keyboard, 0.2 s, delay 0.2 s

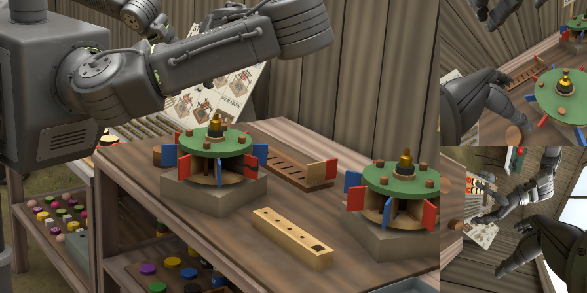R 24 355 1556, 44 45 78, -81 -18 56, 81, tips 13 -10 103, 18 89 104, 3 90 105, -11 90 102, -24 88 86. L -52 470 1597, 13 97 -23, -86 0 -51, 81, tips 13 10 103, 18 -89 104, 3 -90 105, -11 -90 102, -24 -88 86. Base. Camera 705, 1 36 93, 100 -3 0

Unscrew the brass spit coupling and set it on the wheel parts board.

R> d8 f27 s32 k3 e19 j20
